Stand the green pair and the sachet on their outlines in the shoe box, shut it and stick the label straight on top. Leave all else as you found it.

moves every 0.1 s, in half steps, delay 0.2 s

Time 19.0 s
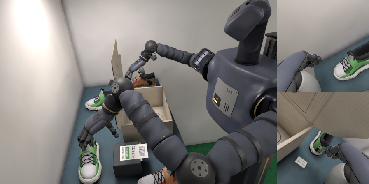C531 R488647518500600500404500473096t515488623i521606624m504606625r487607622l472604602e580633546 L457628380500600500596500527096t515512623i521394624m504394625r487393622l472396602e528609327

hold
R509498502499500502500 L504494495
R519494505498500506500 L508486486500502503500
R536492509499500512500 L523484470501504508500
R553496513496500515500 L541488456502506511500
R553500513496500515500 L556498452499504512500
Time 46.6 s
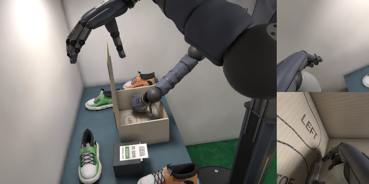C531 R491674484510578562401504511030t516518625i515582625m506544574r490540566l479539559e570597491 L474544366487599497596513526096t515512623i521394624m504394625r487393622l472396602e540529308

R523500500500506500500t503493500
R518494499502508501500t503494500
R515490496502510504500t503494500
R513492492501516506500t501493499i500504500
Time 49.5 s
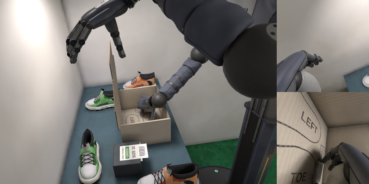C531 R501675482521578559407497537031t514514624i515576625m506544574r490540566l479539559e571598486 L474544367487599496596513526096t515512623i521394624m504394625r487393622l472396602e540529308

Ri500497500
Rt502508500i501493499m500500498r500500498l500500498
Rt501512499i501489498m500500497r500500497
Rm500500497r500500497l501500497
Rt501513498i501488498m500500497r500500497
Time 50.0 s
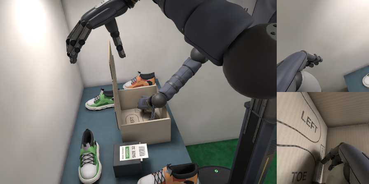C531 R501675482521578559407497537028t514516624i515574625m506544572r490540564l479539558e571598486 L474544367487599496596513526096t515512623i521394624m504394625r487393622l472396602e540529308

Rm500500497r500500497l501500498
Ri502488498m500500497r500500497l500500498
Ri502487498m500500497r500500497l500500498
R497498500
R494496501m500500497r500501497l500501498
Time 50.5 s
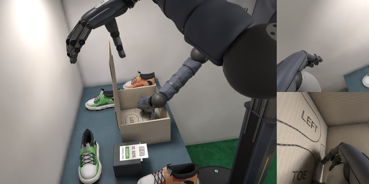C531 R501675482521578559407497537027t514517624i515574625m506544568r490540561l479540555e571598486 L474544367487599496596513526096t515512623i521394624m504394625r487393622l472396602e540529308

R488496503500496500500
R484498505500492500500
R480500507500490500500i501490498m500501498r499501499l500501498
R476502509498490499500t502512499i501490498
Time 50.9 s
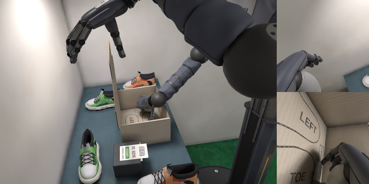C531 R499674482520578560407497535024t514518624i515570625m506544565r491541557l479541553e570598486 L474544367487599497596513526096t515512623i521394624m504394625r487393622l472396602e540529308

R474504508498488499500
R475504506500488500500r500502499
R477504507500488500500
R478504509500488500500
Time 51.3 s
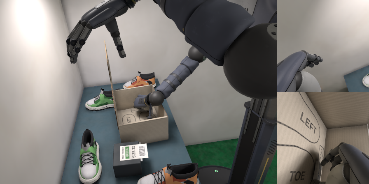C531 R494674484515578561404497528023t515519624i515570625m506545563r490541557l478541551e568597489 L474544367487599496596514526096t515512623i521394624m504394625r487393622l472396602e540529308

R482506507500490500500
R489506504t500509499i501492499
R495506504500498497500t500503500i501497500
R498506503500498497500t500499500i500501500
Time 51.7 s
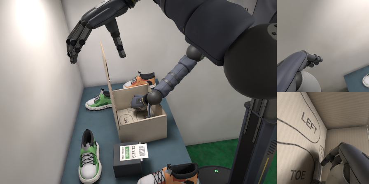C531 R489674485510578562402496521024t515519625i514569625m506545563r490543556l478541551e566597490 L474544367487599497596514526096t515512623i521394624m504394625r487393622l472396602e540529308

Rt500498500i500503500
Rt500497500i500504500
Rt500497500i500506500
Rt501494500i501512500m500499505r500498503l500500503
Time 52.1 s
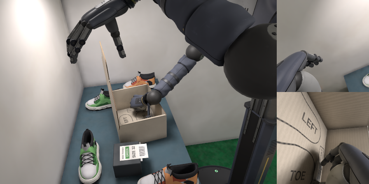C531 R489675485510578562402497520026t514516625i514570625m506545563r490543556l478541551e566597490 L474544367487599497596513526096t515512623i521394624m504394625r487393622l472396602e540529308

Rt500496500i501512500m500498507r500498506l500499503
Rt501498500i502510500m500498508r500499504l501498506
Ri500502500m500500506r500500502l500499503
Ri500498500m500501504r500500502l500500503
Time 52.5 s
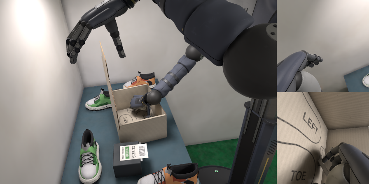C531 R489675485510578562402497520037t515511625i515584625m506543568r490541560l478541554e566597490 L474544367487599496596513526096t515512623i521394624m504394625r487393622l472396602e540529308

Rl500500502
Ri500498500r500500502
R500498500t500500499m500500501r500500502l500500502
Rr500500502
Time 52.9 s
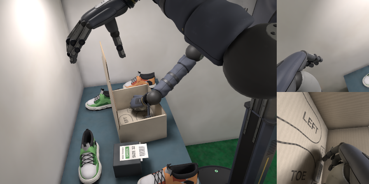C531 R489675485510578562402497520037t515511625i515583625m506544574r490541563l478540558e566597490 L474544367487599496596513526096t515512623i521394624m504394625r487393622l472396602e540529308

Rr500500502l501500501
hold
Rr500499501l501499500
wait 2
R498502499500500497500
R498504499498500493500
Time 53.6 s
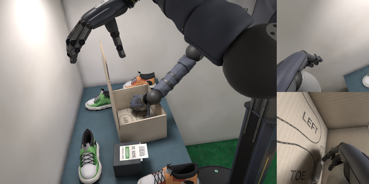C531 R489675485510578562402497520037t515511624i515583625m506544574r490540566l479539559e566597491 L474544367487599496596513526096t515512623i521394624m504394625r487393622l472396602e540529308

hold
hold
R507500498500502500500
R515500496500504500500
